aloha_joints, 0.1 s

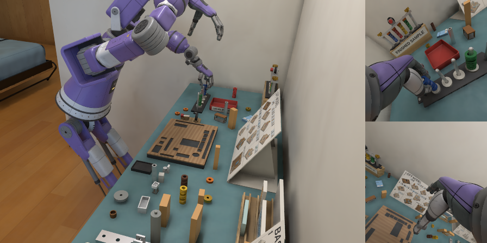R joints 140 20 -61 95 79 -115 69, 462 -26 1304, 0 0 -100, 100 0 0, 96, tips 15 -12 123, 21 106 124, 4 106 125, -13 107 122. L joints 92 102 -94 105 83 -26 7, 390 502 881, 0 0 -100, -100 0 0, 15, tips 15 -33 124, 23 -63 125, 7 -63 125, -10 -43 56. Torso joints 432. Base. Camera 688 -1196 1552, -21 86 -47, 96 27 6
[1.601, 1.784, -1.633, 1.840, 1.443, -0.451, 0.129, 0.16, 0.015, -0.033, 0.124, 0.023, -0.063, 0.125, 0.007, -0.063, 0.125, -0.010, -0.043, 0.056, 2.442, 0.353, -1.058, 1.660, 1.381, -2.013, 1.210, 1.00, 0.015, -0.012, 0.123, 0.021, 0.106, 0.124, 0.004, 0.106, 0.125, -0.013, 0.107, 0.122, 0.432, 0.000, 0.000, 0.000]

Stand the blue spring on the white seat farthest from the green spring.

[1.583, 1.765, -1.654, 1.823, 1.419, -0.413, 0.149, 0.00, 0.018, -0.060, 0.111, 0.021, -0.048, 0.119, 0.006, -0.048, 0.117, -0.010, -0.043, 0.055, 2.442, 0.353, -1.058, 1.660, 1.381, -2.013, 1.210, 1.00, 0.015, -0.012, 0.123, 0.021, 0.106, 0.124, 0.004, 0.106, 0.125, -0.013, 0.107, 0.122, 0.433, 0.000, 0.000, 0.000]
